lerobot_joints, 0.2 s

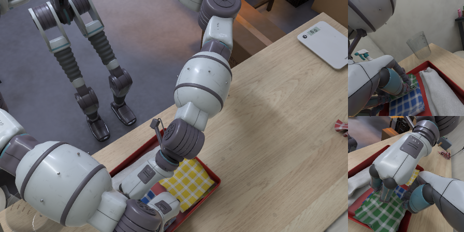R joints 118 25 -102 51 120 -75 -77, 902 -179 918, 3 -25 -97, -13 96 -25, 0, tips 21 48 154, 30 63 155, 5 59 153. L joints 106 17 -86 73 111 -43 -41, 814 -193 921, 3 -25 -97, -13 96 -25, 0, tips 19 -51 153, 33 -64 155, 3 -61 155. Torso joints 429. Base. Camera 1067 -233 1790, -41 29 -87, 58 81 0
{"right_j1.pos": 118.3, "right_j2.pos": 25.4, "right_j3.pos": -101.8, "right_j4.pos": 51.1, "right_j5.pos": 120.0, "right_j6.pos": -75.4, "right_j7.pos": -77.0, "right_grip.pos": 0, "right_thumb_x.pos": 21.3, "right_thumb_y.pos": 47.5, "right_thumb_z.pos": 153.8, "right_index_x.pos": 30.3, "right_index_y.pos": 62.6, "right_index_z.pos": 154.9, "right_middle_x.pos": 5.5, "right_middle_y.pos": 59.5, "right_middle_z.pos": 153.0, "left_j1.pos": 106.3, "left_j2.pos": 17.2, "left_j3.pos": -86.5, "left_j4.pos": 72.5, "left_j5.pos": 110.6, "left_j6.pos": -42.8, "left_j7.pos": -41.4, "left_grip.pos": 0, "left_thumb_x.pos": 19.3, "left_thumb_y.pos": -51.3, "left_thumb_z.pos": 153.5, "left_index_x.pos": 32.8, "left_index_y.pos": -64.2, "left_index_z.pos": 154.7, "left_middle_x.pos": 3.3, "left_middle_y.pos": -60.5, "left_middle_z.pos": 154.6, "t1.pos": 429.4, "forward.pos": 0.0, "left.pos": 0.0, "turn_left.pos": 0.0}

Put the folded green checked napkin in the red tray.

{"right_j1.pos": 118.2, "right_j2.pos": 24.1, "right_j3.pos": -102.7, "right_j4.pos": 52.1, "right_j5.pos": 118.0, "right_j6.pos": -74.2, "right_j7.pos": -74.6, "right_grip.pos": 0, "right_thumb_x.pos": 25.3, "right_thumb_y.pos": 82.7, "right_thumb_z.pos": 138.1, "right_index_x.pos": 28.0, "right_index_y.pos": 37.4, "right_index_z.pos": 143.2, "right_middle_x.pos": 6.7, "right_middle_y.pos": 51.4, "right_middle_z.pos": 148.4, "left_j1.pos": 103.9, "left_j2.pos": 19.4, "left_j3.pos": -84.8, "left_j4.pos": 74.0, "left_j5.pos": 111.8, "left_j6.pos": -41.8, "left_j7.pos": -44.3, "left_grip.pos": 0, "left_thumb_x.pos": 26.0, "left_thumb_y.pos": -86.3, "left_thumb_z.pos": 137.3, "left_index_x.pos": 28.2, "left_index_y.pos": -42.2, "left_index_z.pos": 144.5, "left_middle_x.pos": 6.8, "left_middle_y.pos": -48.9, "left_middle_z.pos": 148.2, "t1.pos": 429.5, "forward.pos": 0.0, "left.pos": 0.0, "turn_left.pos": 0.0}
